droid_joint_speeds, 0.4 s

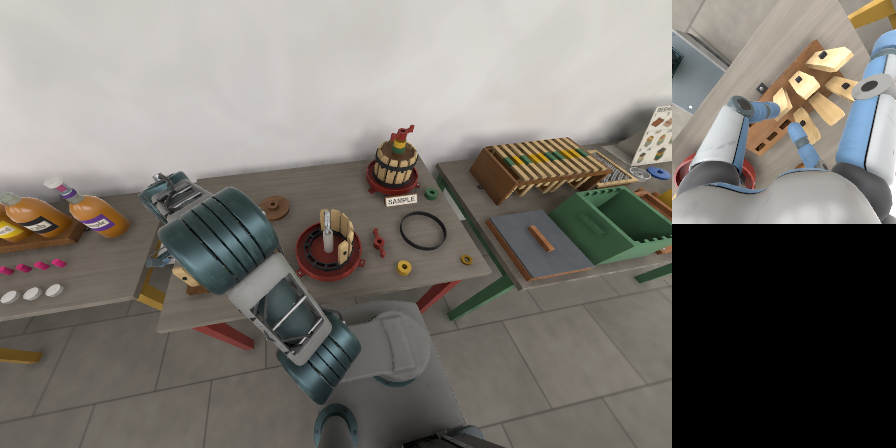R joints -87 50 23 98 -9 55 46, 381 445 164, 0 11 -99, 100 -4 0, 23, tips 0 -21 158, 124 0 139, 0 21 158, -124 0 138. Torso joints 578. Base. Head -12 54. Camera 12 149 761, 58 -12 -81, -21 -98 0

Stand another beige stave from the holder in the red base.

[-0.13, 0.15, 0.17, -0.01, 0.03, -0.16, -0.06, 0.94, 0.000, 0.021, 0.000, 0.000, 0.000, 0.000, 0.000, -0.018, 0.000, 0.000, 0.000, 0.000, 0.001, 0.000, 0.000, 0.000, 0.00, 0.00]
